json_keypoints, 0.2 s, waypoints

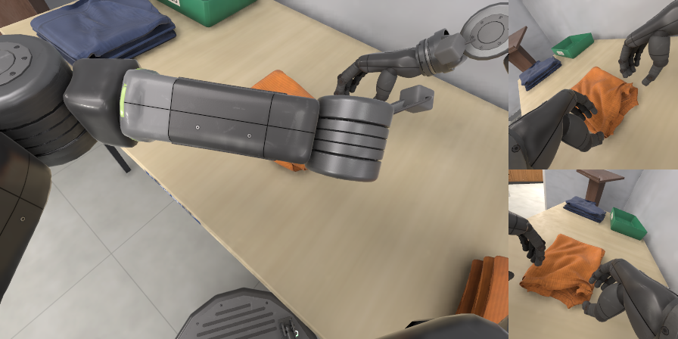R 472 -323 76, -11 29 -95, 89 46 4, 36, tips 15 21 124, 21 72 126, 4 72 125, -13 73 122, -28 74 109. L 394 -195 73, 7 -23 -97, -99 -15 -4, 36, tips 14 -22 125, 21 -72 125, 4 -72 125, -12 -72 122, -28 -74 109. Base. Head -14 49. Camera 155 -23 437, 50 -16 -85, -24 -97 4
{"right": {"points": [485.3, -357.9, 189.6, 447.7, -335.6, 74.5, 497.2, -310.0, 76.7], "thumb": [14.7, 21.5, 124.2], "index": [21.1, 72.4, 125.6], "middle": [4.0, 72.0, 125.4], "ring": [-12.7, 72.6, 121.9], "little": [-27.6, 74.3, 109.5]}, "left": {"points": [385.7, -166.8, 189.7, 366.8, -198.9, 72.3, 421.7, -190.8, 74.4], "thumb": [14.4, -21.7, 124.5], "index": [20.9, -72.2, 125.1], "middle": [3.8, -72.2, 125.3], "ring": [-12.4, -72.4, 121.5], "little": [-27.6, -74.2, 109.5]}, "base": [0.0, 0.0, 0.000], "head": [-0.250, 0.848]}

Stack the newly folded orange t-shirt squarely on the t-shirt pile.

{"right": {"points": [516.2, -345.0, 213.1, 475.1, -324.5, 97.8, 531.5, -295.4, 100.4], "thumb": [14.7, 17.9, 124.2], "index": [21.1, 75.5, 125.6], "middle": [3.9, 75.7, 125.4], "ring": [-12.7, 76.3, 121.9], "little": [-27.6, 78.0, 109.5]}, "left": {"points": [412.5, -136.6, 213.8, 389.9, -169.3, 96.2, 452.5, -160.0, 98.6], "thumb": [15.0, -18.0, 124.5], "index": [20.9, -75.2, 125.1], "middle": [3.8, -75.8, 125.3], "ring": [-12.4, -76.1, 121.5], "little": [-27.6, -77.9, 109.5]}, "base": [0.0, 0.1, 0.000], "head": [-0.241, 0.844]}
